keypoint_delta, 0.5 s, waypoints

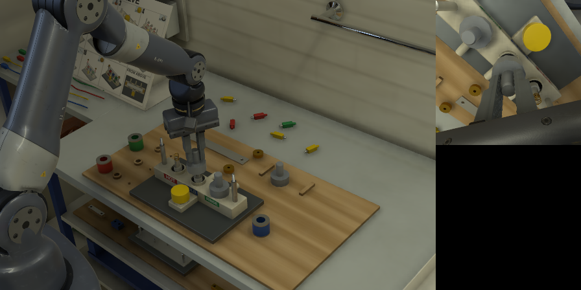R -112 877 1219, 1 100 1, -94 1 -35, 17. Base. Camera 1768, -4 57 82, 100 7 0

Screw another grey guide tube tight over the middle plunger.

R501513500483500494515500506 B500500500
